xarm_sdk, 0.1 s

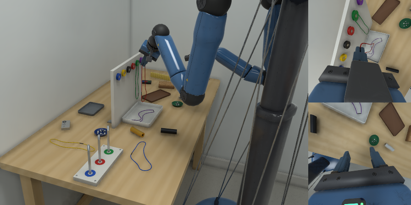R 387 -104 193, 35 13 -93, 82 -52 24, 60. L 520 123 319, 60 -12 -79, -71 -53 -46, 2. Base. Camera -515 1060 756, 64 -64 -42, -69 -72 4
right.set_servo_cartesian([386.8, -103.9, 192.6, 165.7, -16.4, 62.1])
right.set_gripper_position(542)
left.set_servo_cartesian([519.9, 122.7, 318.9, -149.8, -24.0, -66.7])
left.set_gripper_position(18)
base.move(0.0, 0.0, 0.0)

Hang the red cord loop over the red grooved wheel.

right.set_servo_cartesian([386.2, -103.7, 192.9, 165.6, -16.4, 62.1])
left.set_servo_cartesian([519.2, 122.9, 319.2, -149.8, -24.1, -66.7])
left.set_gripper_position(0)
base.move(1.1, 0.7, -1.3)
